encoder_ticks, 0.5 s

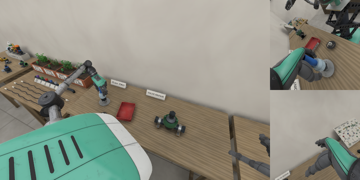R joints 6 45 52 138 -105 67 -114, 441 -331 315, 61 70 -37, 79 -54 28, 96, tips 15 -12 123, 21 106 124, 4 106 125, -13 107 122, -28 104 102. L joints 101 78 -82 68 124 -103 -95, 451 486 109, 1 0 -100, 3 100 0, 60, tips 16 -10 124, 24 -85 125, 6 -85 125, -10 -41 62, -22 -40 57. Torso joints 193. Base. Camera 80 -144 748, 57 46 -68, 60 -80 -4
2119,2560,2635,3621,848,2806,750,96,15,-12,123,21,106,124,4,106,125,-13,107,122,-28,104,102,3199,2938,1117,2820,3460,875,964,60,16,-10,124,24,-85,125,6,-85,125,-10,-41,62,-22,-40,57,193,0,0,2048

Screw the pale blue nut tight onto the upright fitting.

2120,2562,2636,3620,849,2806,751,96,15,-12,123,21,106,124,4,106,125,-13,107,122,-28,104,102,3314,2915,1086,2790,3461,804,1010,58,16,-10,124,24,-83,126,6,-84,125,-10,-41,66,-21,-40,59,192,0,0,2048
